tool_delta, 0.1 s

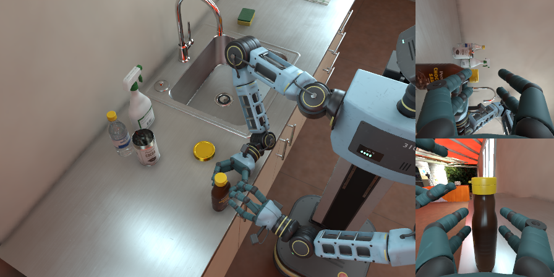R 5 1034 557, -63 0 -78, -78 1 63, 52, tips 19 -35 131, 19 33 131, -19 34 131, -19 -33 131. L 42 949 482, -78 -6 62, 4 -100 -4, 43, tips 19 30 131, 19 -29 131, -19 -30 131, -19 30 131. Camera 1138, -4 81 58, 100 4 0

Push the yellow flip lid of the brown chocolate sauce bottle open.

R500500508499500500506t500498500i500503500m500503500r500497500 L500500500500500500501t500500500i500500500m500500500r500500500
